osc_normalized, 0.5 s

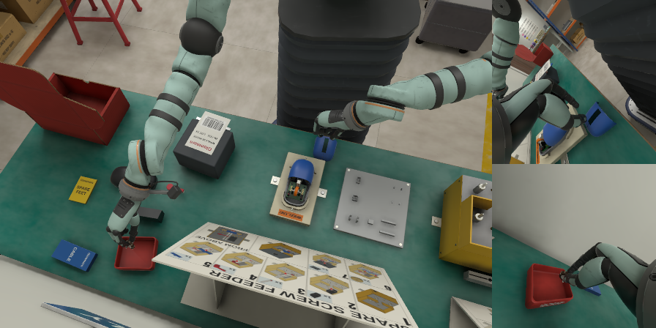R 588 -462 73, 34 -7 -94, 79 -52 32, 0, tips 13 32 105, 13 48 105, 5 37 55. L 287 -25 73, 1 1 -100, 21 98 1, 8, tips 13 -25 104, 13 -53 105, 5 -36 62. Base. Camera 760 -132 821, -45 -10 -89, -10 99 -7

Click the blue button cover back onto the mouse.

[0.000, 0.000, 0.000, 0.000, 0.000, 0.000, 1.00, 0.000, 0.000, 0.000, 0.000, 0.000, 0.000, 0.000, 0.000, 0.000, -0.049, 0.022, -0.131, -0.007, 0.007, 0.002, 0.82, 0.000, 0.000, 0.000, 0.000, 0.000, 0.000, 0.000, 0.000, 0.000, 0.000, 0.000, 0.000]
